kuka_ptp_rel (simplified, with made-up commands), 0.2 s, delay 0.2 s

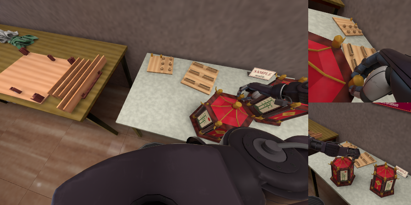R joints 66 113 -97 96 144 -36 -58, 284 -504 220, 4 17 -98, 99 15 6, 11, tips 13 26 104, 21 49 105, 6 51 104, -9 36 47, -18 35 43. Torso joints 725. Base. Camera 110 -13 667, 46 -10 -88, -21 -98 0

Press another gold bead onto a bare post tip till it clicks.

PTP_REL {A1 0.69, A2 -0.49, A3 -1.36, A4 -0.55, A5 0.62, A6 0.34, A7 -0.99}
GRIP(0.0)
